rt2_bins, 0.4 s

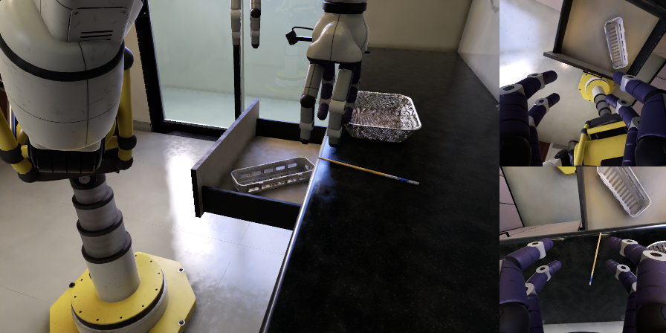R 587 -458 323, -2 0 -100, 71 70 -1, 121, tips 29 -79 234, 29 67 234, -29 67 234, -29 -67 234. L 570 35 436, 0 0 -100, -35 -94 0, 125, tips 29 80 235, 29 -70 235, -29 -70 235, -29 70 235. Camera 151 -1077 643, 31 80 -51, 93 -36 0

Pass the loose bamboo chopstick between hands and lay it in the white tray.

0 153 136 103 127 127 106 145 128 140 128 128 116 127 128 116 127 128 140 127 128 128 128 128 128 128 139 128 118 128 128 140 128 128 140 128 128 117 128
